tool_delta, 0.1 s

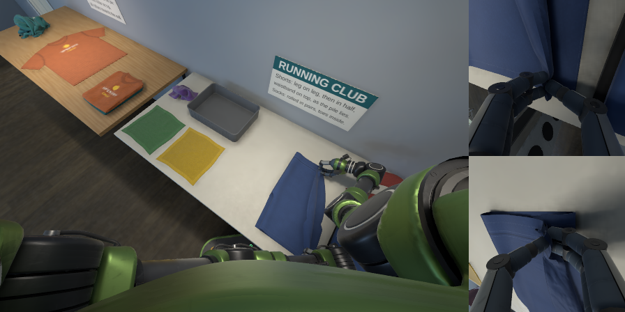R 462 888 410, -37 89 27, 71 46 -53, 0, tips 0 -5 141, 12 10 146, -12 10 145. L 309 888 -2, -32 92 23, 74 39 -54, 0, tips 0 6 142, 12 -7 145, -12 -7 144. Base. Camera 1720, 0 87 48, 100 0 0

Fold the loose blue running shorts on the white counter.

R500503499486500500517t500486505i500508501m500508501 L500502500489500500516t500512504i500490502m500490502 B500500500
